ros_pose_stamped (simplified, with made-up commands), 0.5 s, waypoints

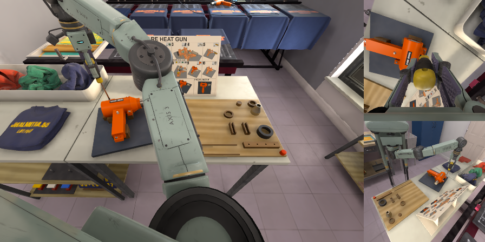R 595 535 230, -4 4 -100, 61 79 1, 30. Base. Head 20 50. Camera 228 26 537, 60 22 -77, 34 -94 0
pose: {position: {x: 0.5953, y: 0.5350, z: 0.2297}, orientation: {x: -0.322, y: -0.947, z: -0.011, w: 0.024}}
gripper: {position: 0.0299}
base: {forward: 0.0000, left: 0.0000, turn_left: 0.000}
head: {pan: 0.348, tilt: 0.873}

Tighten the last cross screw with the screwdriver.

pose: {position: {x: 0.5996, y: 0.5359, z: 0.2287}, orientation: {x: -0.786, y: -0.617, z: -0.018, w: 0.015}}
gripper: {position: 0.0215}
base: {forward: -0.0001, left: -0.0001, turn_left: 0.000}
head: {pan: 0.360, tilt: 0.868}
